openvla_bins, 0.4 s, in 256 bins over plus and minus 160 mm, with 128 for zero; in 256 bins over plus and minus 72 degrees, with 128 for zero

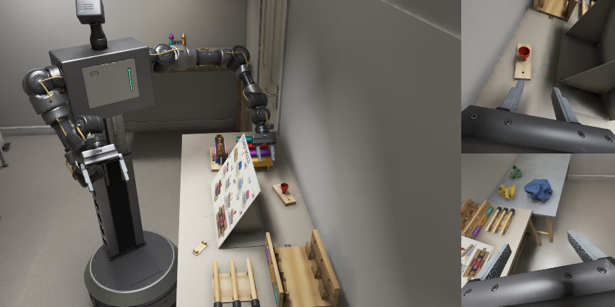R -398 97 1307, 37 91 -18, -86 27 -44, 106. L 164 26 1833, 11 97 -23, -99 8 -15, 51. Base. Camera 1968, 0 -85 -53

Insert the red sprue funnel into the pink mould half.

128 128 128 128 128 128 246 168 166 98 122 126 125 119 128 128 128
